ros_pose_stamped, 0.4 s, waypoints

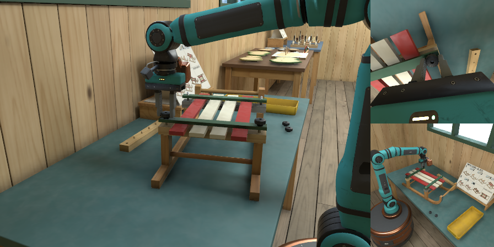R 595 -64 195, 0 0 -100, 100 -5 0, 31. Camera 275 813 482, 27 -91 -33, -96 -28 0
pose: {position: {x: 0.5945, y: -0.0639, z: 0.1954}, orientation: {x: -0.726, y: -0.688, z: 0.001, w: 0.000}}
gripper: {position: 0.0306}

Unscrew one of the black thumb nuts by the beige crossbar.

pose: {position: {x: 0.5941, y: -0.0628, z: 0.1963}, orientation: {x: -0.322, y: -0.947, z: 0.001, w: 0.000}}
gripper: {position: 0.0001}
